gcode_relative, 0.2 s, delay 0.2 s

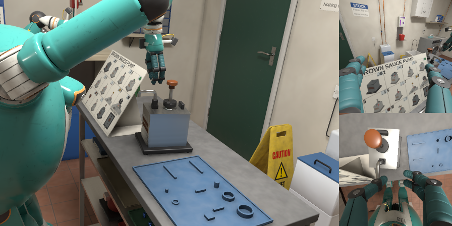R 423 -33 286, 12 1 -99, 0 -100 -1, 34, tips 0 -26 145, 12 25 147, -12 25 146. L 302 429 350, 90 -39 -17, -40 -92 -1, 126, tips 0 75 145, 12 -74 147, -12 -74 147. Base. Camera 36 -1004 559, 40 85 -35, 92 -39 10

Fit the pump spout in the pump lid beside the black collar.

T1 G91 G1 X-4.7 Y-37.2 Z2.6 A-0.2 B-4.9 C4.5 S33.9
